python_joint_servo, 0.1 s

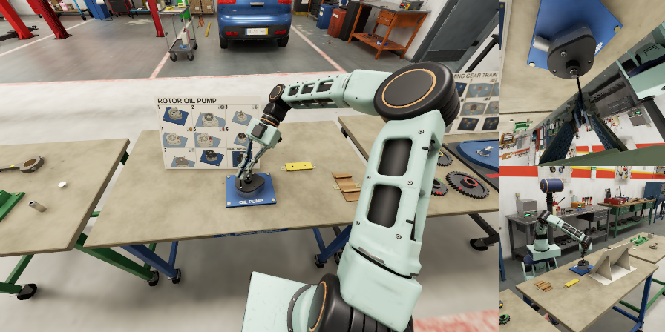R joints 16 50 52 88 3 84 -121, 372 255 133, -67 34 -67, -45 -89 0, 4. Torso joints 317. Base. Head 12 48. Camera -3 151 602, 66 14 -74, 21 -98 0
arm.servo_j([0.281, 0.878, 0.905, 1.537, 0.051, 1.468, -2.111])
arm.gripper.move(0.004)
torso.move(0.317)
base.move(0.000, 0.000, 0.000)
head.move(0.208, 0.837)

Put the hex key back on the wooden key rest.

arm.servo_j([0.208, 0.924, 0.905, 1.446, -0.020, 1.571, -2.164])
arm.gripper.move(0.000)
head.move(0.206, 0.836)
